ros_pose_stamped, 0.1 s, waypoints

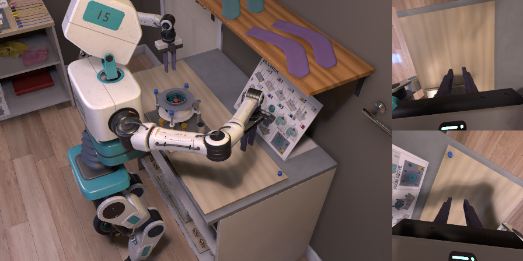R 519 -290 922, -1 1 -100, -95 -31 0, 38. L 454 330 946, 0 0 -100, 100 0 0, 29. Base. Camera -227 -1247 2142, 34 64 -69, 89 -46 0
right_pose: {position: {x: 0.5191, y: -0.2899, z: 0.9223}, orientation: {x: -0.810, y: 0.586, z: 0.005, w: 0.002}}
right_gripper: {position: 0.0378}
left_pose: {position: {x: 0.4542, y: 0.3299, z: 0.9456}, orientation: {x: -0.707, y: -0.707, z: -0.001, w: 0.000}}
left_gripper: {position: 0.0286}
base: {forward: 0.0000, left: 0.0000, turn_left: 0.000}

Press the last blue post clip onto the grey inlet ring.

right_pose: {position: {x: 0.5401, y: -0.3130, z: 0.9110}, orientation: {x: -0.810, y: 0.587, z: 0.000, w: 0.000}}
left_pose: {position: {x: 0.4544, y: 0.3299, z: 0.9462}, orientation: {x: -0.707, y: -0.707, z: -0.001, w: -0.001}}
base: {forward: -0.0002, left: 0.0000, turn_left: 0.000}
